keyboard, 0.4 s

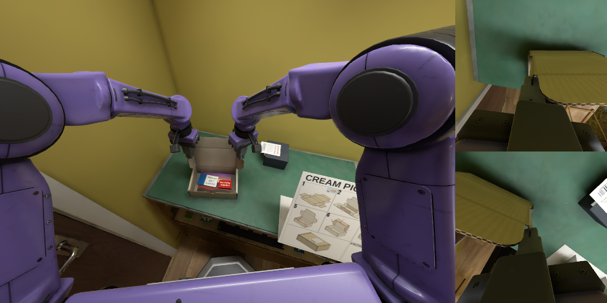R 53 479 381, -3 100 -1, 84 3 54, 2. L -154 479 388, 1 100 -1, 97 -1 -23, 2. Base. Head -5 50. Camera 1516, 0 77 64, 100 0 0

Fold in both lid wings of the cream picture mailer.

R> a6 s3 e12 l1 L> d8 q16 j1
